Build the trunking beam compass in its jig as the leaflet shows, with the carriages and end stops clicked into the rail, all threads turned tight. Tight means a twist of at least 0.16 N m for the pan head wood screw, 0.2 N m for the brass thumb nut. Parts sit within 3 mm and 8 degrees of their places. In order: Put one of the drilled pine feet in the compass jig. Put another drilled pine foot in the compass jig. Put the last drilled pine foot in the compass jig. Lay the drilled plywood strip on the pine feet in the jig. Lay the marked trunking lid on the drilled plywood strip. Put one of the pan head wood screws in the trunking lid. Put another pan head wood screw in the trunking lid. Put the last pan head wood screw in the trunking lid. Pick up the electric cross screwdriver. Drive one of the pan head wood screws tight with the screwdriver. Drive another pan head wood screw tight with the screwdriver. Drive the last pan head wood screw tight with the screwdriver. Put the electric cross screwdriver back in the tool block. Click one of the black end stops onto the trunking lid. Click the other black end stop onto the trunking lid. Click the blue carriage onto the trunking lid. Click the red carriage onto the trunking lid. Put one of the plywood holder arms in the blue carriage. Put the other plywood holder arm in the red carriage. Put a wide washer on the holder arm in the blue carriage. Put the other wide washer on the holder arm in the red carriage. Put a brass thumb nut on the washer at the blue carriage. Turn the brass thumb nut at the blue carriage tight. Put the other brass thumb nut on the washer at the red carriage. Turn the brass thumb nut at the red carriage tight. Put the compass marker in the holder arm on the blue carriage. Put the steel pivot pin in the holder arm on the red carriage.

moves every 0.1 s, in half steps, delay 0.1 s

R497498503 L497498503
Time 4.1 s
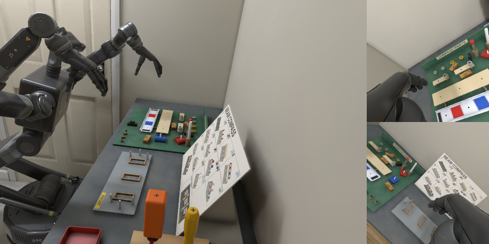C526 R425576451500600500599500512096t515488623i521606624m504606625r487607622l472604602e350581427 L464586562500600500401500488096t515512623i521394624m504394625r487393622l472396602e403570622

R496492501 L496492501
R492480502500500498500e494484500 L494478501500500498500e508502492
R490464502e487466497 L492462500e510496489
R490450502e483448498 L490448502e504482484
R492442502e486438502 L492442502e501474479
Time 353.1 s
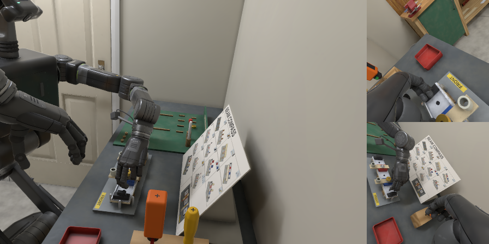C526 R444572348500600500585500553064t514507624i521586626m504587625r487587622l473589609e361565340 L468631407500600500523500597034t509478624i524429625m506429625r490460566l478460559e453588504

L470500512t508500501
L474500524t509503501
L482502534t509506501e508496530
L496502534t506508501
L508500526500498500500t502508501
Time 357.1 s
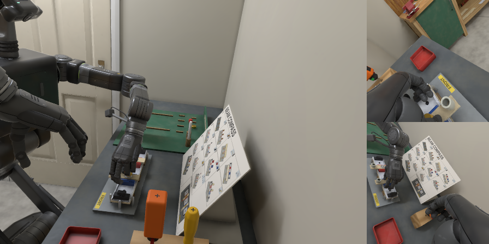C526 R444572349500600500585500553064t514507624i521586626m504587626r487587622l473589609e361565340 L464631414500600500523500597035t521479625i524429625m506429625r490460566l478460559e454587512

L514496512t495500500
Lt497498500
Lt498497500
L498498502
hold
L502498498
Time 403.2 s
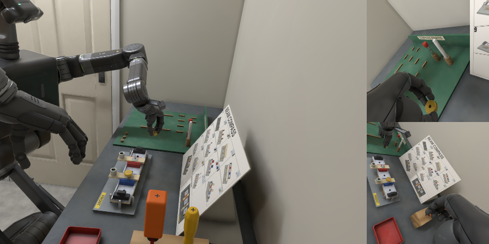C526 R444572348500600500585500553064t514507624i521586626m504587626r487587622l473589609e361565340 L482623475500600501450501414018t516470624i524437625m505438625r490458556l478459551e452558527

Re504506500 L460500400498480500500e480480382
L462498406498482500500t499487497r500499500e482504398
L466502420500484500500
L472502434500486500500
L480508456
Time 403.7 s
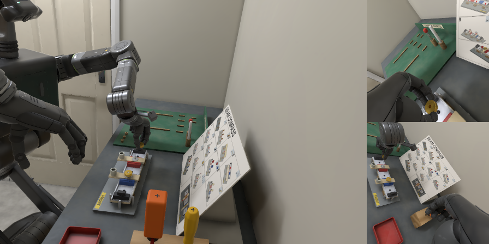C526 R444572348500600500585500553064t514507624i521586626m504587625r487587622l473589609e361565340 L472623449501600500465501406018t515470624i524437625m505438625r490457556l478459551e447554499

L486512472498496500500e496524472
L494510490e502522488
L498502498e500508494
Le500502500
hold
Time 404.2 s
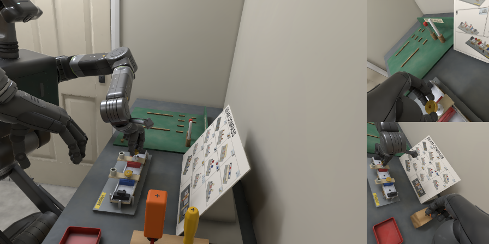C526 R444572348500600500585500553064t514507624i521586626m504587626r487587622l473589609e361565340 L469626442500600500469500405018t515470624i524437625m505438625r490457556l478459551e446558492

hold
hold
hold
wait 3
L498498504
L500498506
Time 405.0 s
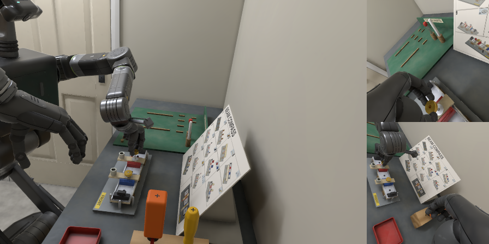C526 R444572348500600500585500553064t514507624i521586626m504587626r487587622l473589609e361565340 L469625442500600500469500405018t515470624i524437625m505438625r490457556l478459551e446558492

Lt500487496m500508496
hold
hold
L498500500502500502500
L500502500508500504500
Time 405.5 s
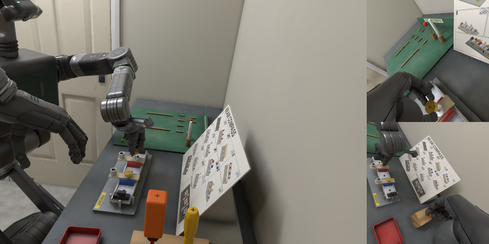C526 R444572348500600500585500553064t514507624i521586626m504587626r487587622l473589609e361565340 L469625443500600500469500405018t515471624i524437625m505438625r490457556l478459551e446558493

L500504500510500504500e496520482
L500506500
L498506502e506526498
L498504502e504518502
L498506504e504518500
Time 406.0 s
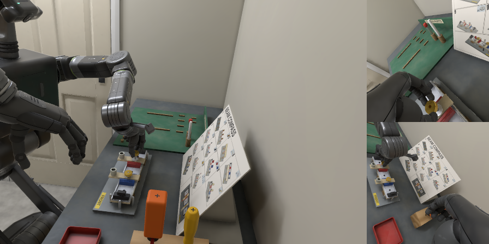C526 R444572348500600500585500553064t514507624i521586626m504587626r487587622l473589609e361565340 L469627442498600505469504405018t515471624i524437625m505438625r490457556l478459551e447563490

L500506502e502516500
L498508502e504522500
L498506502e502516500
L498506504e502512500
L500502504e500506498
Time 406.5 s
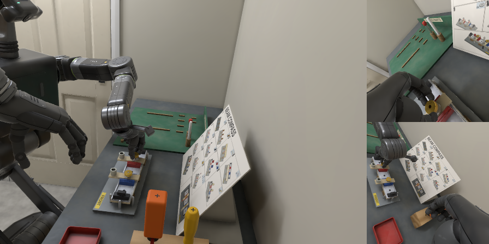C526 R444572348500600500585500553064t514507624i521586626m504587626r487587622l473589609e361565340 L469629442498600505469504405018t515471624i524437625m506438625r490457556l478459551e447567491

Le500506498
L500498502
hold
hold
L500500506494544498500t500485496m500509497e508476528
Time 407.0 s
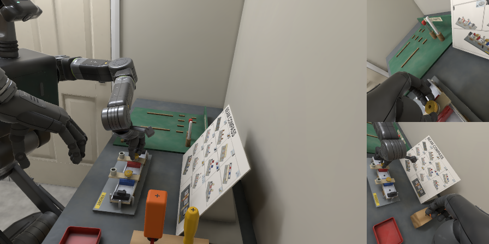C526 R444572348500600500585500553064t514507624i521586626m504587626r487587622l473589609e361565340 L469630442498600505469504405018t514471624i524437625m506438625r490457556l478459551e448568491

L500500508488590498500t500484495i499506498m500509496
L500500508490614500500e518458582
L502500504496616500500e512468580
L502500502500618500500
L500498502500616500500e508482590
